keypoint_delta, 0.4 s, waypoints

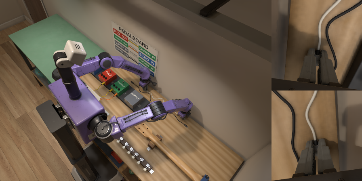R 349 1349 760, 10 99 11, 69 -15 71, 11. L 71 1351 1029, 4 100 4, -70 6 -72, 11. Base. Camera 2214, 0 80 60, 100 1 0

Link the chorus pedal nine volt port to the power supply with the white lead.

R438370484504500503478504496 L450370474504499508497501481 B500500500
